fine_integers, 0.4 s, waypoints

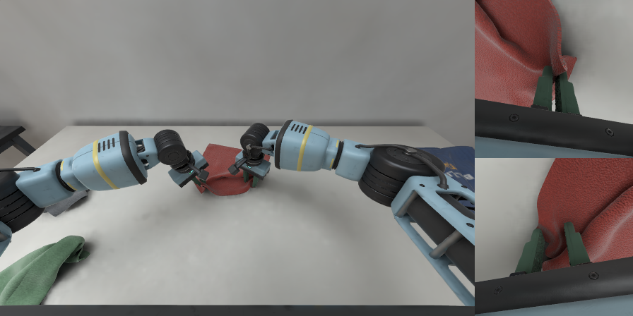R 559 -50 815, 0 1 -100, 58 81 1, 28. L 540 132 838, 17 -20 -96, -62 74 -27, 6. Base. Head 0 46. Camera 191 0 1320, 70 0 -72, 0 -100 0
55949,-4956,81518,-9546,-29894,-195,2802,54050,13236,83845,-10345,28387,-3846,621,0,0,0,10,7978

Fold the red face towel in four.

56230,-4509,81120,-9526,-29863,-178,1802,54111,13258,83830,-10338,28378,-3859,747,12,1,1,9,7993
